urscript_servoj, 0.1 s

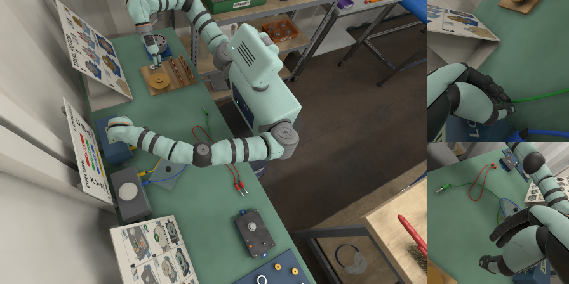R joints 105 104 -66 108 -68 101 93, 416 -297 202, 0 0 -100, 0 100 0, 23, tips 13 22 104, 18 57 105, 3 57 105. L joints 108 15 -71 38 -86 78 109, 617 -121 45, 0 0 -100, 0 100 0, 5, tips 19 -33 104, 19 -49 105, 3 -53 105. Torso joints 141. Base. Camera 551 390 859, -27 -35 -90, -90 43 10
servoj([1.8306, 1.8208, -1.1484, 1.8801, -1.1811, 1.7708, 1.6209]) # right
rq_move(182) # right
set_thumb([0.013, 0.022, 0.104]) # right
set_index([0.018, 0.057, 0.105]) # right
set_middle([0.003, 0.057, 0.105]) # right
servoj([1.8911, 0.2566, -1.2380, 0.6713, -1.5069, 1.3699, 1.9011]) # left
rq_move(238) # left
set_thumb([0.019, -0.033, 0.104]) # left
set_index([0.019, -0.049, 0.105]) # left
set_middle([0.003, -0.053, 0.105]) # left
set_torso([0.141])
set_base([0.000, 0.000, 0.0000])

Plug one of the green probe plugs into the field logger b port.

servoj([1.8317, 1.8248, -1.1470, 1.8843, -1.1795, 1.7704, 1.6221]) # right
rq_move(181) # right
set_thumb([0.013, 0.021, 0.104]) # right
set_middle([0.003, 0.058, 0.105]) # right
servoj([1.8998, 0.2802, -1.2372, 0.7164, -1.5114, 1.3652, 1.9354]) # left
rq_move(183) # left
set_thumb([0.012, -0.021, 0.104]) # left
set_index([0.018, -0.056, 0.105]) # left
set_middle([0.003, -0.057, 0.105]) # left
